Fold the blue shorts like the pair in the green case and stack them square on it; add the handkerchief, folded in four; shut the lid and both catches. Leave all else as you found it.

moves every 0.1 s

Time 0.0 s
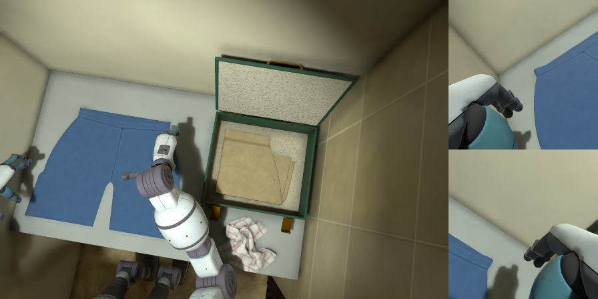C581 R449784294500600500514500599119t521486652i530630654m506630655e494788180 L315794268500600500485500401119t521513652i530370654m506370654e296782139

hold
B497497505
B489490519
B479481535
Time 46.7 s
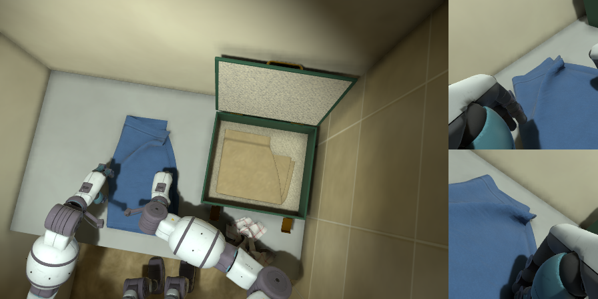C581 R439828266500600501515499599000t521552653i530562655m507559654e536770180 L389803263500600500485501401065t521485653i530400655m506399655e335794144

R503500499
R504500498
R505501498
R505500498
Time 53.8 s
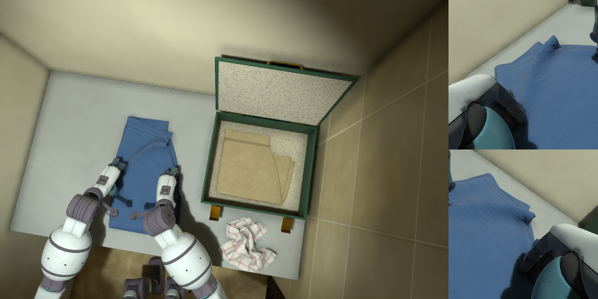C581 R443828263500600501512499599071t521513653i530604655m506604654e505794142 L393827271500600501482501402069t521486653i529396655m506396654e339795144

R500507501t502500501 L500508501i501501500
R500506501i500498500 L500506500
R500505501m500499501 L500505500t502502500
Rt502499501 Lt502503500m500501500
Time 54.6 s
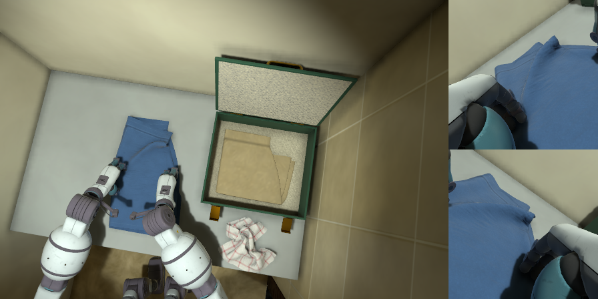C581 R443828264500600501512499599070t521513654i530603655m506603655e505795142 L393827271500600501481501402070t521487654i530397654m505397654e338796144

Rt503500500i501499500
R500505500 L500506499
hold
Lm500499500
Li500500501
Lt502501500m501499500
hold
Ri499500500
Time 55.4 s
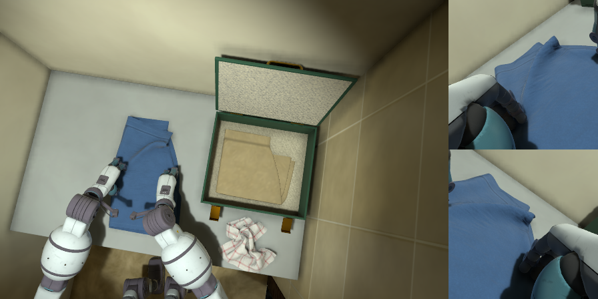C581 R443828264500600501512499599070t521512653i530602655m506603655e505795143 L393827271500600502481502402070t521488653i530397655m506397654e338795144

Rt501502500i499497500m500498500 Lt501499500i500501499m500502500
R500506500t501505500i500495500m500495500 Lt500495500i500503499m500505500
R500507500500500500500m500495500 L500507500i500504500
Rt501505500i500495500m500495500 Lt500495500i500505500m500505500
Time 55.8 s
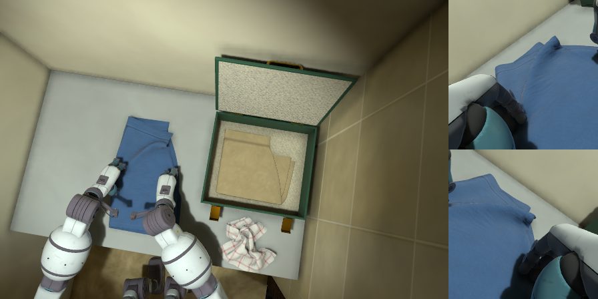C581 R443828264500600501512499599066t521513653i530599655m506599655e505794143 L393827271500600502481502402067t521487653i530399654m506400654e338795144

Ri500495500m500495500 Lt500495500i500505500m500505500
R500506500500500499500t501505500i500495500m500495500 Lt500495500i500505500m500505500
Ri500495500m500495500 Li500505500m500505500
Rt501505500i500495500m500495500 Lt501495500i500505500m500505500
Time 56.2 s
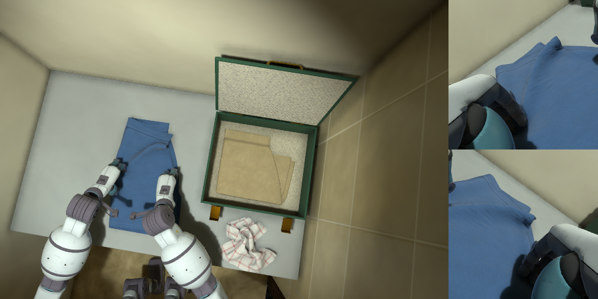C581 R443828264501600501512499599060t521514653i530595655m506594655e505795143 L393827271500600502481502402061t521486653i530404655m506405654e338795144

R501507500t501506500i500495500m500495500 Lt501494500i500505500m500505500
Ri500495500m500495500 Li500505500m500505500
R501506500t501506500i500495500m500495500 Li500505500m500505500
Rt500506500i500495500m500494500 L500506500499500500500t500494500i500505500m500505500
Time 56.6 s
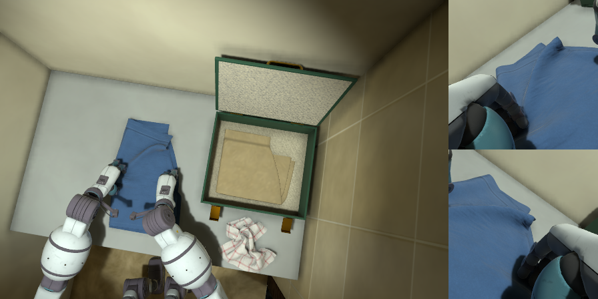C581 R443828264500600501512499599052t521516653i530590655m506588655e505795143 L393827271500600502481502402054t521484653i530409655m506410655e338795144

Rt500506500i500495500m500494500 Li500505500m500505500
Rt500506500i500495500m500494500 L500507500t500494500i500505500m500505500
R501507500t501507500i500494500m500494500 Lt500494500i500505500m500505500
Rt501507500i500494500m500494500 Li500505500m500506500
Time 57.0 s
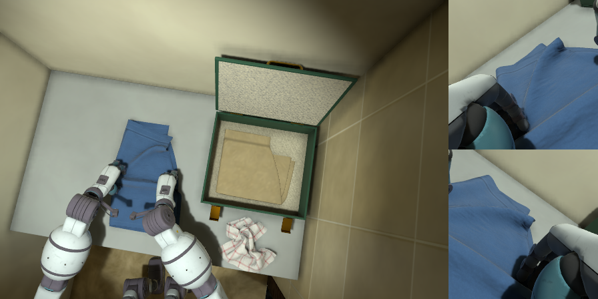C581 R443828264500600501512499599043t521520653i530584655m506581655e505794143 L393827271501600501481501402045t521480653i530414655m506415655e339795144

Rt501507500i500494500m500494500 Lt501494500i500505500m500506500
R500506500t500507500i500494500m500494500 Lt501494500i500505500m500506500
Rt500507500i500494500m500494500 Lt501494500i500505500m500506499
R500507500t500508500i500494500m500494500 Lt501494500i500505500m500506499
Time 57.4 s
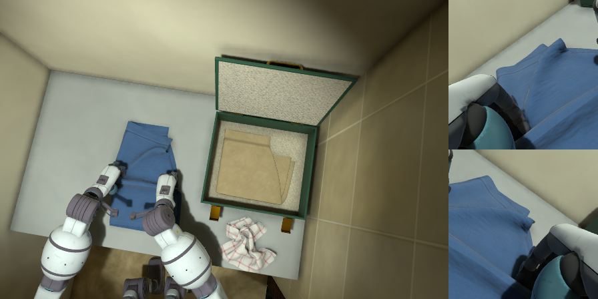C581 R443828264500600501512499599031t521524654i530577655m506574655e505795143 L393827271501600501481501402036t521476653i530420655m506421655e339795144

R501507500t501508500i500494500m500494500 L499506499t500493500i500505500m500506500
Rt501509499i500494499m500494499 Lt500493500i500505500m500505500
R501506500t501509499i500493499m500493499 L499507500t500493500i500505500m500506500
Rt501508500i500494500m500494500 Lt500493500i500505500m500506500
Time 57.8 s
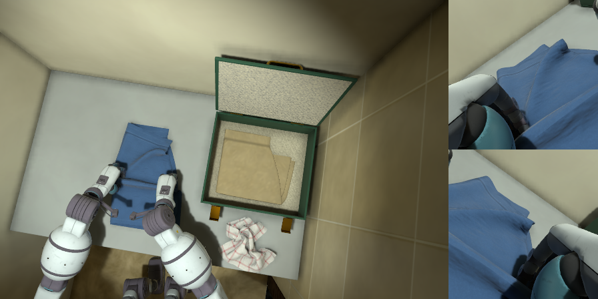C581 R443828264500600501512499599016t521532653i530570654m506567655e505795143 L393827271501600501481501402024t521471654i530425655m506427655e338795144

Rt500507500m500495500 Lt500493500i500505500m500506500
R501507500t500503500i500495500m500495500 Lt500492499i500505500m500506499
Rt500501499i500494499 Lt500497499i500505500m500507499
R501507500i500494499 Li500505500m500506499
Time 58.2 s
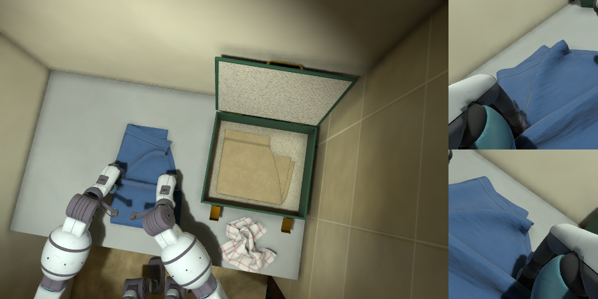C581 R443828264500600501512498599010t521533653i530565655m506562655e505795143 L393827271501600501481501402015t521467653i530432655m506433655e338795144

Rt501511498i500495498m500497498 Li500506500m500506500
Rt502524494i499489495m501494496 Li500506500m500501500
Rt503534489i499483491m501490494 Li500506499m500500499
Rt504534488i499482491 Lt501484497i500509496m500506497
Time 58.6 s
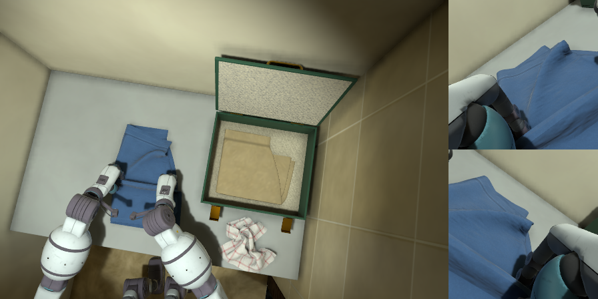C581 R443828264500600501512499599004t521538653i532561653m506562654e505795143 L393827271501600502481502402012t521468653i530437655m506434655e338795144

Lt502473493i499515493m501511496
Rm501489495 Lt504466488i499519490m501512494
Ri500482492 Lt503468489i499519491m501510495
Rt505533489m501488494 L499506500i500519491m501510495
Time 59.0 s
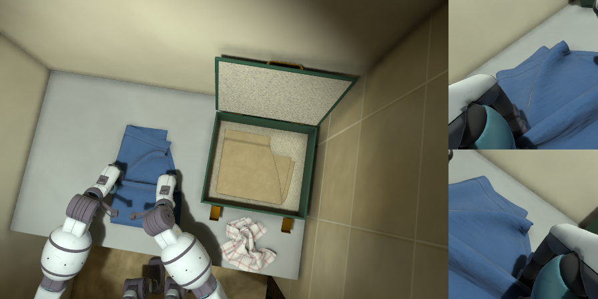C581 R443828264501600501512499599003t521538653i529562654m506562655e504795143 L393827271501600501481501402003t521462652i528439654m506439653e338795144

Ri499481492 Li500520491
Rt503534488 Lt504468489i500521491m501511495
Ri495481491
Ri496480491 Lt503467488i499521490
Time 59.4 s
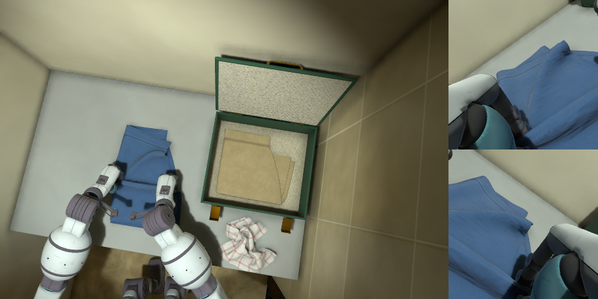C581 R443828264500600501512499599002t521539653i531562654m504560654e505795143 L393827271501600501481501402003t522463653i530440654m507440654e338795144

Lt503466488
Rt504534487
Rt504535487i497480490
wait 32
R500500500 L500501500
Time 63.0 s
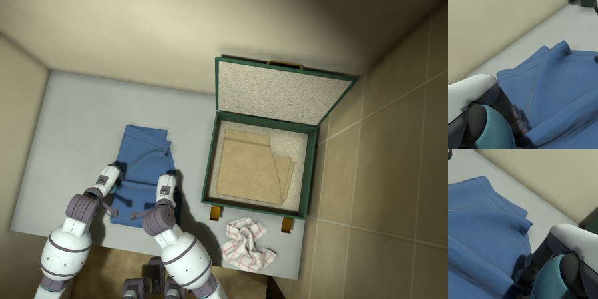C581 R443828264500600501512499599002t522539653i532561654m505560654e505795143 L393827271500600501481501402002t522463653i530440654m507440654e339795144

R500493500 L500495500500500500500
R501484501 L500485500
R501475501501500500500 L500476500
R501472500 L500473500
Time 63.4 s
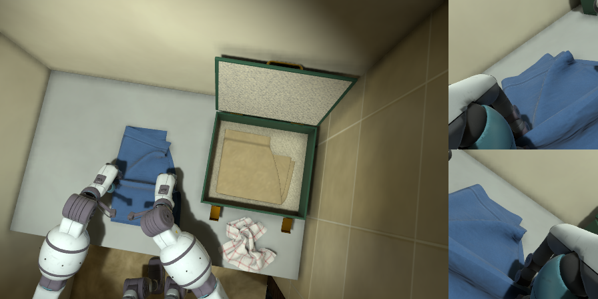C581 R443821264500600502512498599001t522539653i532561654m505560654e504795144 L393821272501600502482502402002t522462653i530439654m508439654e338795145

R500473499 L499475500500500500500
R500474500500500500500 L499474500
R500474500e502498510 L500474500500500500500
R500473500500500500500 L500474500
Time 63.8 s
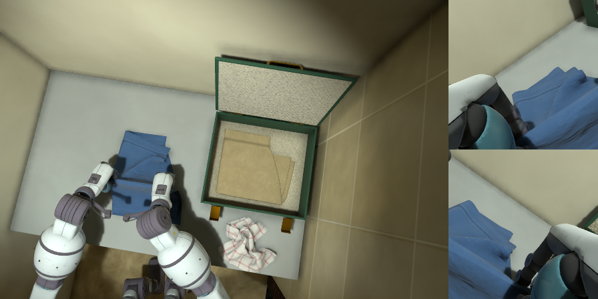C581 R443808264500600503512497599001t522539653i532562655m504560654e504794148 L393808272501600503482503402002t522462653i530439654m508439654e338795149

R501473500 L500474500
R500474500500500500500 L500475500500500500500
R500474501 L500474501501500500500
R500473501501500500500 L500473501
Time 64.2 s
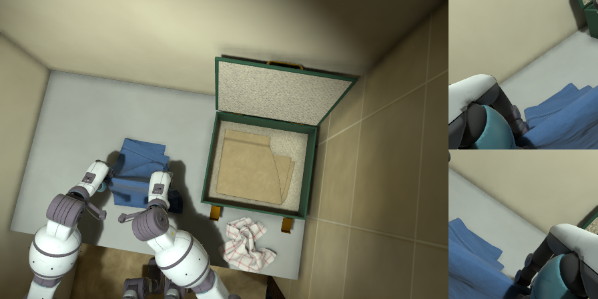C581 R443796265500600504512496599001t522540653i532562655m504560654e503794153 L393796272501600504482504402002t522462653i530439654m508439655e338794154

R501473501 L501473502501501500500
R501473502501500499500 L501473503
R501473503 L501474502501500500500
R500474503501500500500e499496519 L501473503
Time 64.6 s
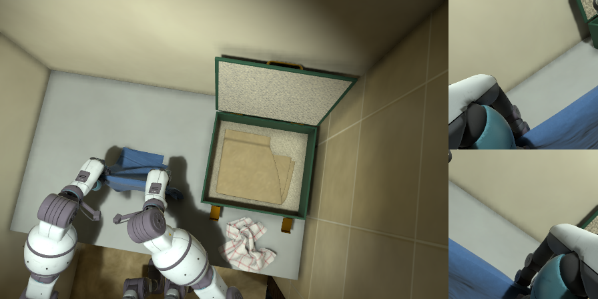C581 R444784266501600506512494599001t522540653i532562655m504560654e502793159 L393784273501600506482506402002t522462653i530439654m508439655e339793160

R500473503 L500473503
R501473503501500500500 L500472503501500500500
R501472504 L501473504
R500473503 L501473504501500500500
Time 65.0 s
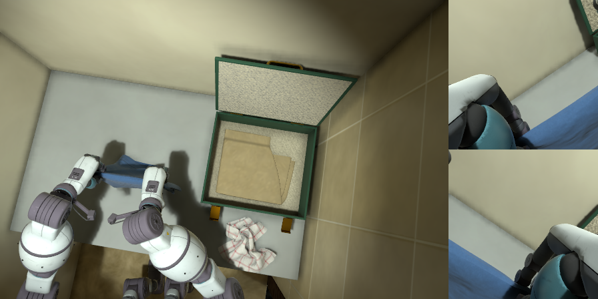C581 R444772267501600508512492599001t522540653i532562655m504560654e500791168 L394772275501600507482507402002t522462653i530440654m508439655e340791168

R500473504501500499500 L500472505
R501473505 L501473505501500499500
R502473505501500500500 L502473505
R503473505 L503473505501501500500
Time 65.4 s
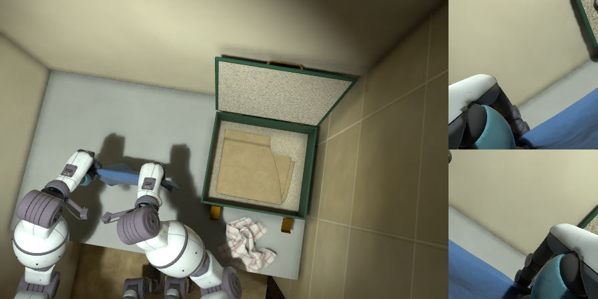C581 R444760269501600510512490599001t522540653i532562655m504560654e498789177 L394761277502600509482509402002t522462653i530440654m508439655e342788177

R504473505501500500500 L504473506e495487526
R505473506 L505474506501500500500e487483528
R506474507501500500500 L505473506e492484527
R506475507 L507474507501500499500e502487524
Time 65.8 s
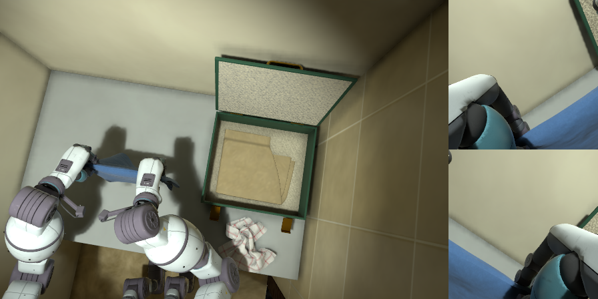C581 R446750272501599511512489599001t522540653i532562655m504560654e496785186 L396751279501599510481511402002t522462653i530440654m508439655e339782188

R508474507501500500500 L508474508e509489523
R510475508501500499500e509486523 L510475508501500500500e509488524
R511477510501499499500e533476526 L511477509501500500500e501484526
R515479512501500500500e537475522 L514479511e494480526
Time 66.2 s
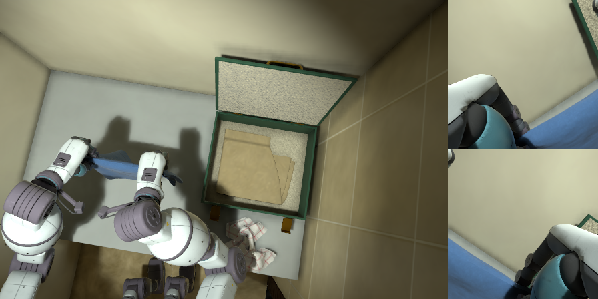C581 R451739276503599513511487598001t522540653i532562655m504560654e502778197 L401739283502599512482513403002t522462653i530440654m508439655e342776199

R518482513e523483514 L517483513501500500500e498482524
R520487512i496479490 L521487513e501483523
R523490510 L523489511e500483522
R525491510501500500500 L524491510e504484520
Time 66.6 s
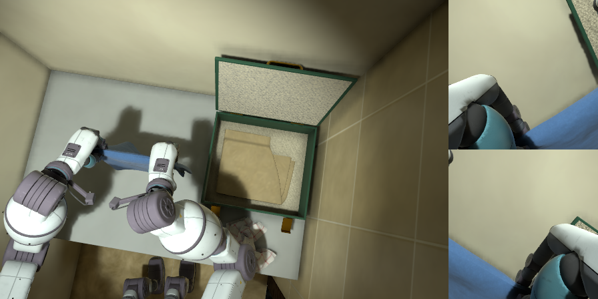C581 R460733281502599513512487598001t522540653i531562655m504560654e509772201 L410733289502599513482513403002t522462653i530439654m508439655e341768209

R526492510 L525492509e504485518
R526495509 L527495509e500483518
R526495509 L527495509e497480519
R526497508 L526497509e499481518
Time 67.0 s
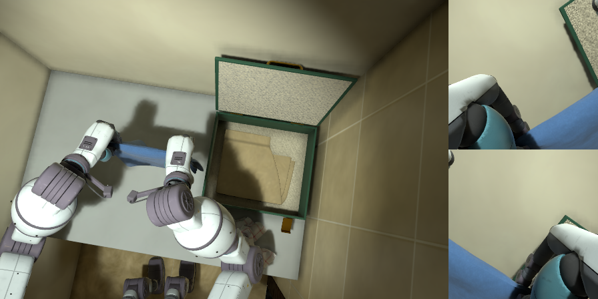C581 R471731285502599513512486598001t521540653i531562655m504560654e515770201 L421731293501599513482513403002t522462653i530440654m508439655e342760218

R526498508 L525498508e506487514
R522498507 L521498506e507491511
R516498505 L515498505e503492508
R508500502 L507500502e499495504
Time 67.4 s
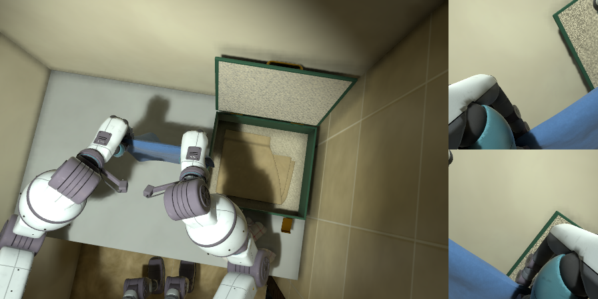C581 R479731288502599513512487598001t521540653i531562655m504560654e520769199 L429731295502599513482513403002t522462653i530439654m508439655e344755223

hold
L499500500
hold
hold
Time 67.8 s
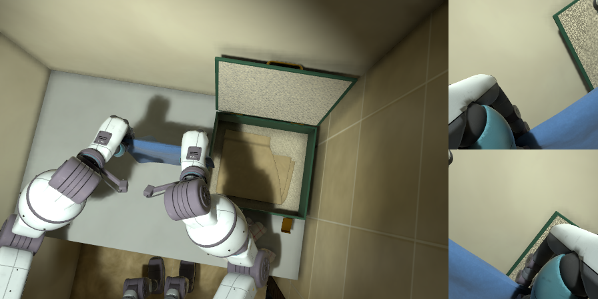C581 R479730288502599514512486598001t521540653i531562655m504560654e520769199 L429731296502599513482513403002t522462653i530439654m508439655e344754223

hold
hold
R500500500
hold
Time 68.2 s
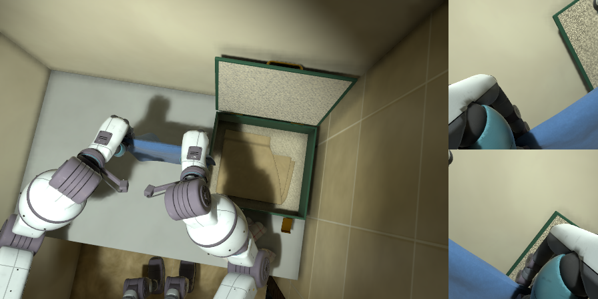C581 R479731288502599514512486598001t521540653i531562655m504560654e520769199 L429731296502599513482513403002t522462653i530439654m508439655e344754223

L500500501
hold
hold
hold
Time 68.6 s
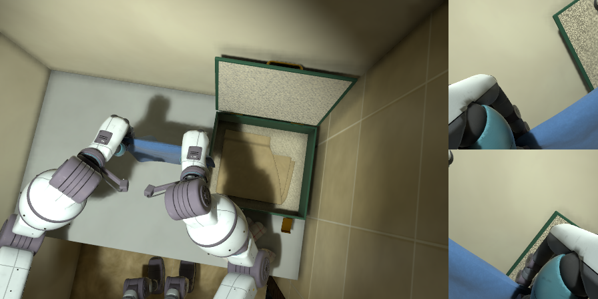C581 R479731288502599514512486598001t521540653i531562655m504560654e520769199 L429731296502599513482513403002t522462653i530439654m508439655e344754223

hold
hold
hold
hold
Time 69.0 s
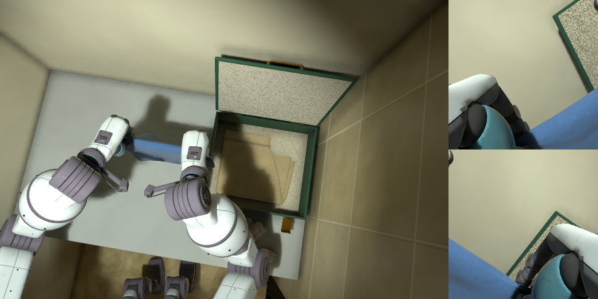C581 R479731288502599514512486598001t521540653i531562655m504560654e520769199 L429731296502599513482513403002t522462653i530439654m508439655e344754223

hold
hold
hold
hold
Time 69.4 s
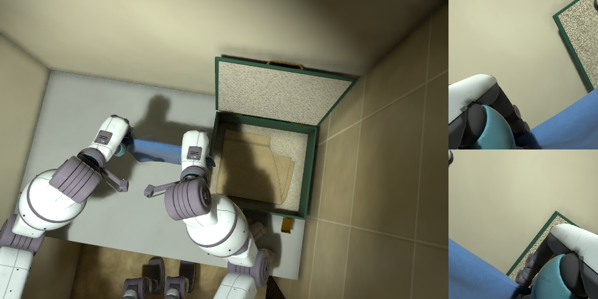C581 R479731288502599514512486598001t521540653i531562655m504560654e520769199 L429731296502599513482513403002t522462653i530439654m508439655e344754223

hold
hold
hold
hold
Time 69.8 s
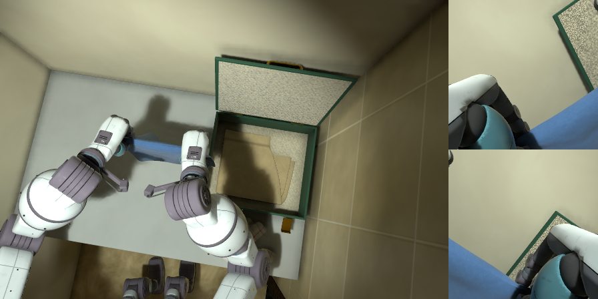C581 R479731288502599514512486598001t521540653i531562655m504560654e520769199 L429731296502599513482513403002t522462653i530439654m508439655e344754223

hold
R501500500 L501499500
R506500501 L506499500e499497503
R512500502501500500500 L512499501501500499500e499492506
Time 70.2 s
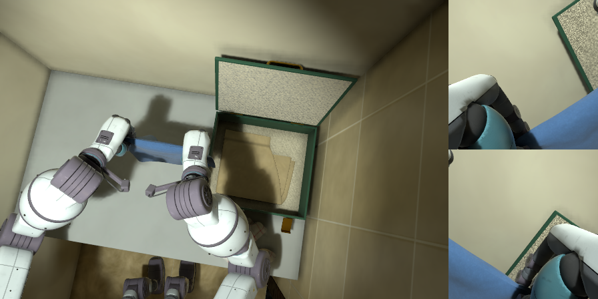C581 R481731288502599514512486598001t521540653i531562655m504560654e521769198 L431731296502599514482514403002t522462653i530439654m508439655e344753224

R520499503502500500500 L519499503e499487510
R525500504502500500500 L525499504502500500500e501483513
R528500505502500500500 L528499504502501500500e502480515
R528501504502500500500 L529500504502501499500e502480515
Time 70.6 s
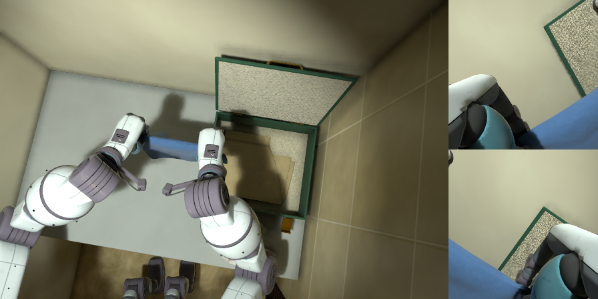C581 R491731291502599517512483598001t521540653i531562655m504560654e526769194 L441731298502599516481516403002t522462653i530439654m508439655e345746229

R528500504502500500500 L528500504502500499500e503479515
R528500504502500500500 L527499504502500499500e505478514
R528499504502500499500 L527498504502500499500e507479513
R528500503502500499500 L528499504502500499500e512486510
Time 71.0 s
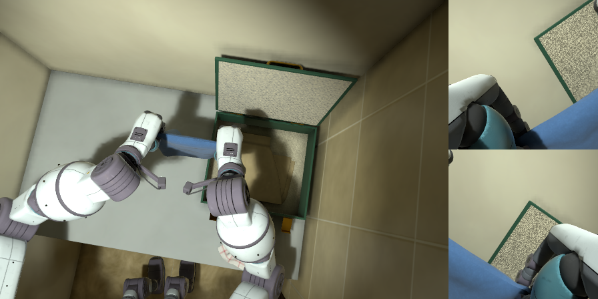C581 R501731292502598519512481597001t521540653i531563655m504561654e531768189 L452731300503598519482519404002t522462653i530439654m508439655e347737235

R528501503502500500500 L528500503e519494507
R528500504 L528500503501501499500e522497505
R528500504 L528500504
R528501503 L528500503
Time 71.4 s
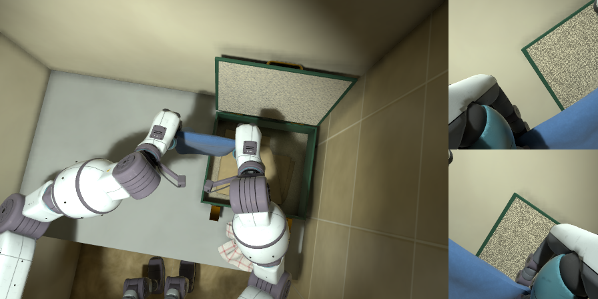C581 R513731294502598520512480597001t521540653i531563655m504561654e536767185 L464731302504598520481520404002t522462653i530439654m508439655e356735238

R528501503 L528500503
R528501503 L528501503
R528500503 L528501503
R527501503 L528501503
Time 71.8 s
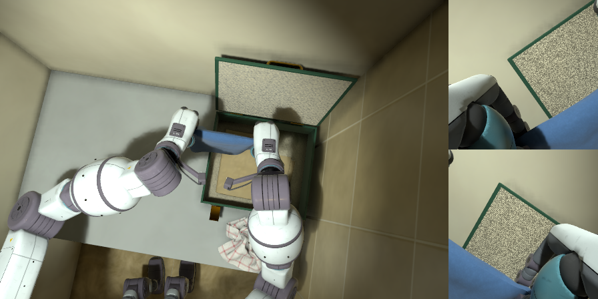C581 R527732296502598520512480597001t521540653i531563655m504561654e540766182 L477732303504598520481520404002t522462653i530439654m508439655e367733239

R528501503 L527501503e522491503
R527502503 L526501502e517485506
R522501502 L522500502e512483507
R516501501 L515501501e508487506
